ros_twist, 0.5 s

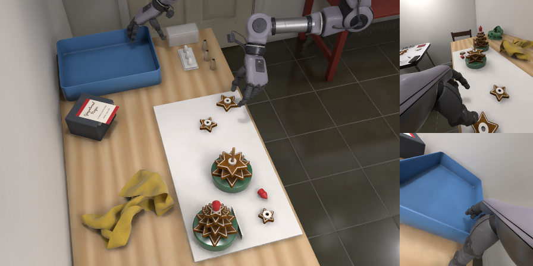R 621 41 52, 0 0 -100, 100 0 0, 96, tips 15 -12 123, 26 105 124, 5 106 125, -16 106 122, -40 102 103. L 321 396 90, 41 8 -91, 29 -96 4, 35, tips 15 -12 124, 24 -80 126, 5 -43 75, -11 -40 66, -27 -37 59. Base. Camera 486 1317 1062, -3 -62 -78, -100 5 -1

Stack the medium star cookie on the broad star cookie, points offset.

right_twist: {linear: {x: 0.000, y: 0.000, z: 0.000}, angular: {x: 0.00, y: 0.00, z: 0.00}}
right_gripper: {position: 0.096}
right_thumb: {thumb_x: 0.000, thumb_y: 0.000, thumb_z: 0.000}
right_index: {index_x: 0.000, index_y: 0.000, index_z: 0.000}
right_middle: {middle_x: 0.000, middle_y: 0.000, middle_z: 0.000}
right_ring: {ring_x: 0.000, ring_y: 0.000, ring_z: 0.000}
right_little: {little_x: 0.000, little_y: 0.000, little_z: 0.000}
left_twist: {linear: {x: -0.009, y: -0.082, z: -0.047}, angular: {x: -0.01, y: 0.03, z: -0.02}}
left_gripper: {position: 0.035}
left_thumb: {thumb_x: 0.000, thumb_y: 0.000, thumb_z: 0.000}
left_index: {index_x: 0.000, index_y: 0.000, index_z: 0.000}
left_middle: {middle_x: 0.000, middle_y: 0.000, middle_z: 0.000}
left_ring: {ring_x: 0.000, ring_y: 0.000, ring_z: 0.000}
left_little: {little_x: 0.000, little_y: 0.000, little_z: 0.000}
cmd_vel: {linear: {x: 0.000, y: 0.000}, angular: {z: 0.000}}
